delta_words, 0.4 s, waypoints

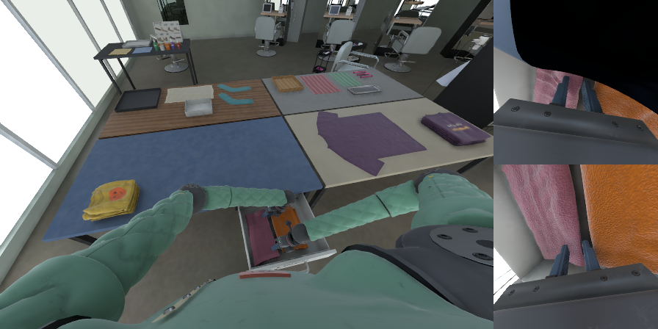R 156 976 218, -46 88 -10, 86 47 18, 26. L 117 976 400, -46 88 -10, 86 47 18, 26. Base. Head -12 50. Camera 1671, 0 77 64, 100 0 0

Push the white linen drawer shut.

R right 4 up 10 away 1 tipright 1 L right 5 up 9 tipaway 0 B500500500
